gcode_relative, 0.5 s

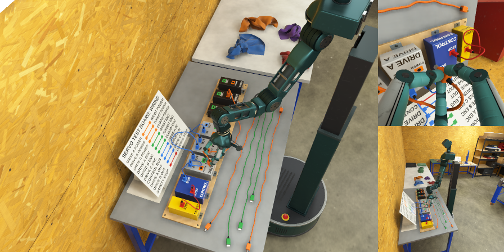R 285 489 176, 8 60 -79, 41 71 58, 8, tips 0 -4 145, 13 8 151, -15 9 151. Base. Camera -170 1250 1556, 37 -50 -78, -84 -55 -5

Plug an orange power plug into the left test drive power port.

G91 G1 X35.9 Y-3.6 Z-28.7 A0.6 B-3.9 C5.7 S20.4
